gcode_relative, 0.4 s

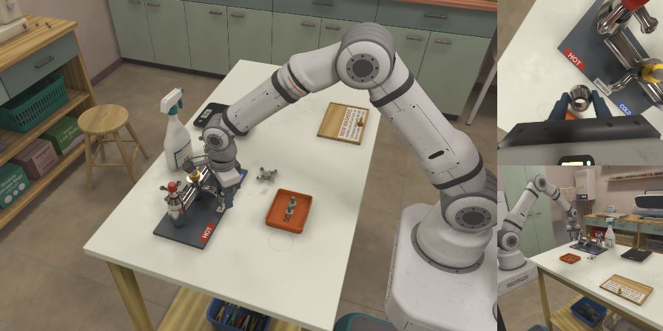R 626 47 113, 1 0 -100, 76 -65 0, 44. Base. Camera 279 728 900, 28 -70 -66, -93 -36 -1

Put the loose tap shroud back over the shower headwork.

G91 G1 X69.3 Y-34.2 Z49.5 A0.1 B0.1 C-2.6 S38.6
